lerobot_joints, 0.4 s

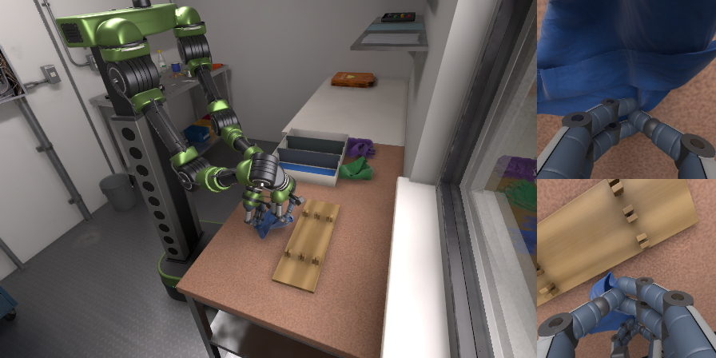R joints 24 27 91 42 -106 114, 601 -373 137, 0 0 -100, -53 -85 0, 0, tips 0 -10 142, 12 -1 145, -12 -2 144. L joints -47 40 50 36 -75 108, 472 -291 23, 2 2 -100, -42 -91 -2, 0, tips 0 10 142, 12 2 145, -12 7 142. Torso joints 611. Base. Camera 747 -1046 768, -22 79 -57, 97 23 -6
{"right_j1.pos": 23.7, "right_j2.pos": 26.8, "right_j3.pos": 91.1, "right_j4.pos": 41.6, "right_j5.pos": -105.8, "right_j6.pos": 114.3, "right_grip.pos": 0, "right_thumb_x.pos": 0.0, "right_thumb_y.pos": -10.3, "right_thumb_z.pos": 142.3, "right_index_x.pos": 11.5, "right_index_y.pos": -0.5, "right_index_z.pos": 144.5, "right_middle_x.pos": -11.5, "right_middle_y.pos": -1.9, "right_middle_z.pos": 144.4, "left_j1.pos": -47.3, "left_j2.pos": 39.9, "left_j3.pos": 49.9, "left_j4.pos": 36.3, "left_j5.pos": -75.4, "left_j6.pos": 107.7, "left_grip.pos": 0, "left_thumb_x.pos": 0.0, "left_thumb_y.pos": 10.0, "left_thumb_z.pos": 141.8, "left_index_x.pos": 11.5, "left_index_y.pos": 2.0, "left_index_z.pos": 144.6, "left_middle_x.pos": -11.5, "left_middle_y.pos": 6.5, "left_middle_z.pos": 141.6, "t1.pos": 610.5, "forward.pos": 0.0, "left.pos": 0.0, "turn_left.pos": 0.0}

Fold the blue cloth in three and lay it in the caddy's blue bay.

{"right_j1.pos": 21.8, "right_j2.pos": 29.6, "right_j3.pos": 93.0, "right_j4.pos": 42.8, "right_j5.pos": -108.4, "right_j6.pos": 115.2, "right_grip.pos": 0, "right_thumb_x.pos": 0.0, "right_thumb_y.pos": 14.2, "right_thumb_z.pos": 127.5, "right_index_x.pos": 11.5, "right_index_y.pos": -21.5, "right_index_z.pos": 131.6, "right_middle_x.pos": -11.5, "right_middle_y.pos": -21.4, "right_middle_z.pos": 131.7, "left_j1.pos": -46.6, "left_j2.pos": 32.5, "left_j3.pos": 73.5, "left_j4.pos": 34.3, "left_j5.pos": -84.7, "left_j6.pos": 114.4, "left_grip.pos": 0, "left_thumb_x.pos": 0.0, "left_thumb_y.pos": -13.5, "left_thumb_z.pos": 128.4, "left_index_x.pos": 11.5, "left_index_y.pos": 23.5, "left_index_z.pos": 130.8, "left_middle_x.pos": -11.5, "left_middle_y.pos": 19.8, "left_middle_z.pos": 133.7, "t1.pos": 610.7, "forward.pos": -0.1, "left.pos": 0.1, "turn_left.pos": 0.0}
